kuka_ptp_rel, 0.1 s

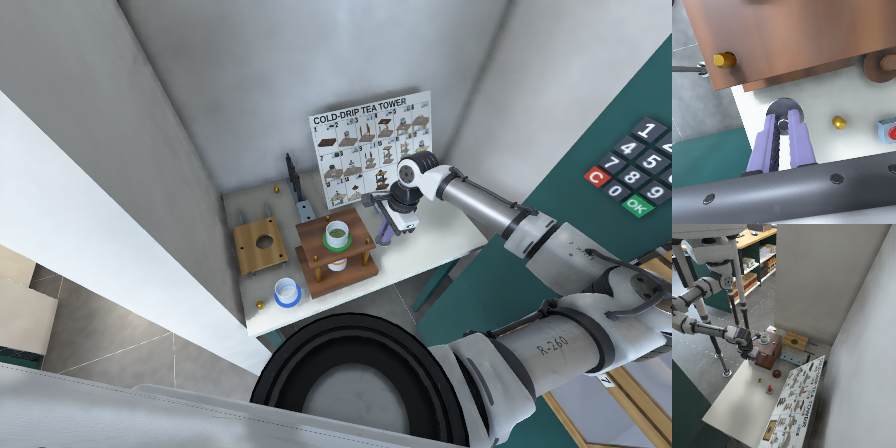R joints 69 88 -99 116 94 -80 -74, 651 -54 856, -9 15 -99, 87 50 0, 11. Torso joints 663. Base. Head 9 54. Camera 242 12 1445, 58 10 -81, 16 -99 0

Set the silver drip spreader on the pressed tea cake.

PTP_REL {A1 -0.19, A2 1.23, A3 2.46, A4 0.85, A5 2.08, A6 -1.49, A7 1.18}
GRIP(8.1)
